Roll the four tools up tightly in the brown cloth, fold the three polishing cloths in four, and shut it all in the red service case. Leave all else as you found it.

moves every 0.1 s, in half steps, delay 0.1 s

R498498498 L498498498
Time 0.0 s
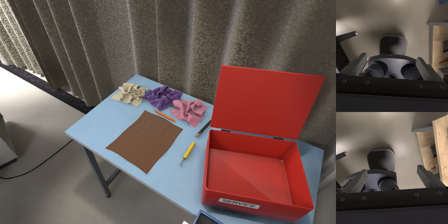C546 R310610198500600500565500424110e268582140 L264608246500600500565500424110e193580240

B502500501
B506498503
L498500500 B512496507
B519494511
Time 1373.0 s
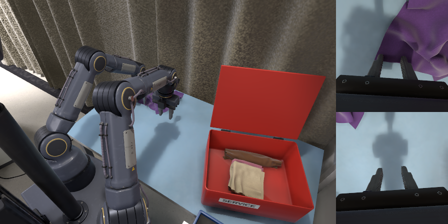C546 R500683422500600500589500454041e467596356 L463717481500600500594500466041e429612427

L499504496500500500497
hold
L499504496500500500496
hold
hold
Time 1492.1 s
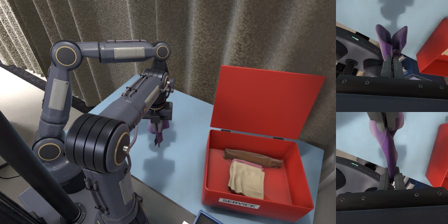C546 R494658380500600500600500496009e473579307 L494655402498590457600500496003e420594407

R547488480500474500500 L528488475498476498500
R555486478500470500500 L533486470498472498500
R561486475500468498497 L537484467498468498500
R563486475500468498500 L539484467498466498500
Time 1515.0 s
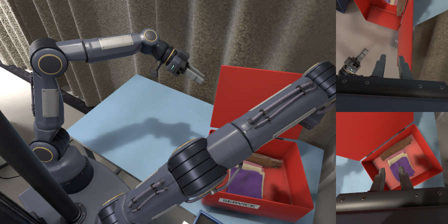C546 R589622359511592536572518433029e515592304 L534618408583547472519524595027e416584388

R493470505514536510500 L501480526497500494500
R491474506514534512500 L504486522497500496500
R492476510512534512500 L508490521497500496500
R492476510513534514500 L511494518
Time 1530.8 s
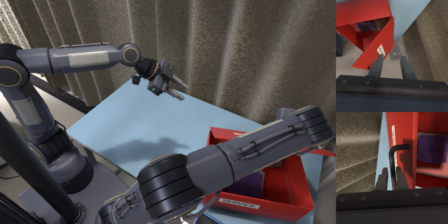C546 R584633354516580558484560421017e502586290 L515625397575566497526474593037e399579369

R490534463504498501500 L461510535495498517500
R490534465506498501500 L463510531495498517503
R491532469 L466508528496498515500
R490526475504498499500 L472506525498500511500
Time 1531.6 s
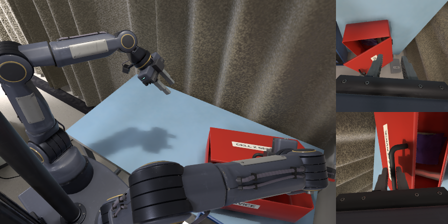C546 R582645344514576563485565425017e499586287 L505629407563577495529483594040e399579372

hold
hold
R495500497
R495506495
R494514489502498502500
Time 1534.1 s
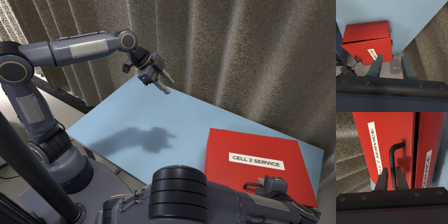C546 R580670332510568572486573433017e507589287 L505629407563578495529483594040e399579372

R498506498502500500500
L496500501
R496502499
hold
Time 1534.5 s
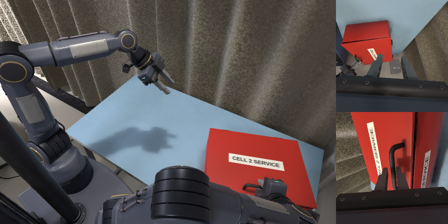C546 R580671332510568573486574434017e508589287 L505629407563578495529483594040e399579372

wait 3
R498498500
R498502500500498500500
R498504500
R498504500502498498500
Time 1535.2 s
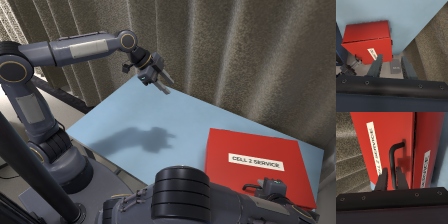C546 R580672332509568573487573433017e509590287 L505629407563577495529483594040e399579372

R498504500
R496504501
R496502501
R496502499
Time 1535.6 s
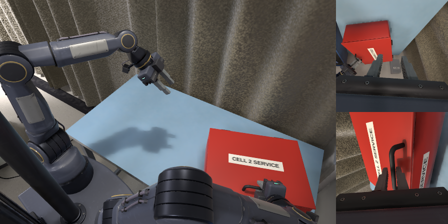C546 R580673332509567573488574434017e509590287 L505629407563578495529483594040e399579372

R498502498
R498502498502500500500
hold
R496500499
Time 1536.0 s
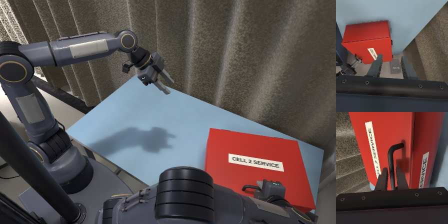C546 R580674332509567574488575434017e510590287 L505629407563578495529483594040e399579372

hold
hold
hold
R498496498
R497492494500500500504
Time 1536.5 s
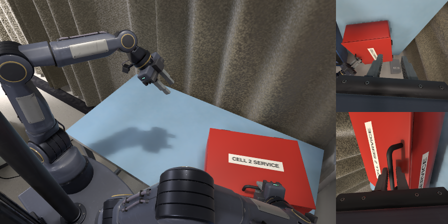C546 R580674332509567574488575435017e510590287 L505629407563578495529483594040e399579372

R496488489
R495482483500502500514
R494478479
R494474475498500500512
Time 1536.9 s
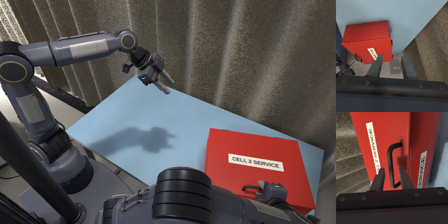C546 R579671328510567574487575435031e508589287 L505629407563578495529483594040e399579372

R493470469
R494462465500500500512
R493454461
R492446457500500500513
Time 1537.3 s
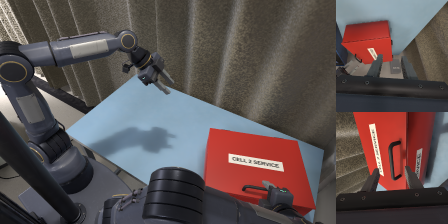C546 R578664321509567574487574434055e504588286 L505629407563578495529483594040e399579372

R492440453
R490436453500500500511
R490432453
R490434453
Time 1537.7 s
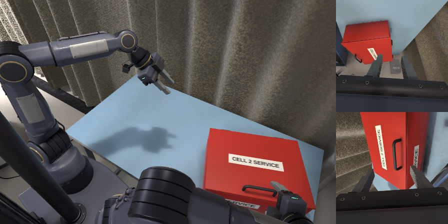C546 R577653313510567574487574434080e500586285 L505629407563578495529483594040e399579372

R490438457
R492448465
R494462475
R495474485
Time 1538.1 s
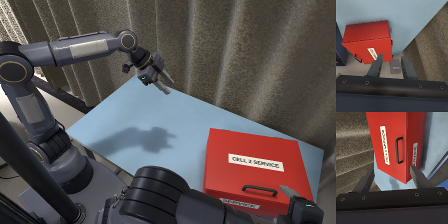C546 R576641304510567573487574434080e497586284 L505629407563578495529483594040e399579372

hold
R498494498
hold
hold
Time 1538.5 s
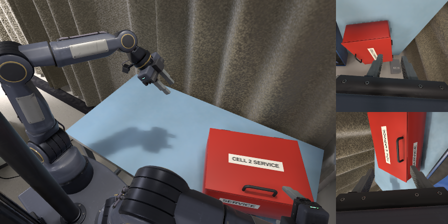C546 R576640303509567574487574434080e497586284 L505629407563578495529483594040e399579372

hold
hold
hold
hold
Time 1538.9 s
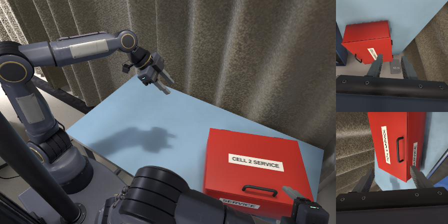C546 R576640303509567574487574434080e497586284 L505629407563578495529483594040e399579372

hold
hold
hold
hold
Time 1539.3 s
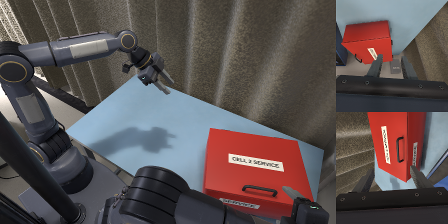C546 R576640303509567574487574434080e497586284 L505629407563578495529483594040e399579372

done
